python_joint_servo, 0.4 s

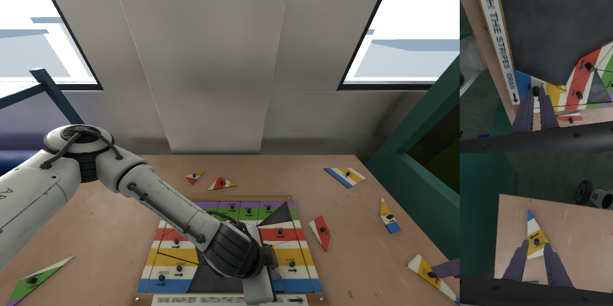R joints 68 109 -93 105 -89 65 -4, 246 -580 58, 0 0 -100, 0 100 0, 31. L joints 85 7 -113 123 52 -51 -135, 248 -116 58, 5 -47 -88, 99 10 0, 11. Torso joints 389. Base. Head 0 42. Camera 154 0 565, 74 0 -67, 0 -100 0
right.servo_j([1.185, 1.896, -1.621, 1.833, -1.556, 1.138, -0.066])
right.gripper.move(0.031)
left.servo_j([1.490, 0.127, -1.977, 2.144, 0.916, -0.891, -2.360])
left.gripper.move(0.011)
torso.move(0.389)
base.move(0.000, 0.000, 0.000)
head.move(0.001, 0.733)

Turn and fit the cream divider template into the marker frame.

right.servo_j([1.177, 1.883, -1.633, 1.826, -1.566, 1.116, -0.057])
left.servo_j([1.473, 0.126, -1.991, 2.130, 0.897, -0.882, -2.360])
left.gripper.move(0.000)
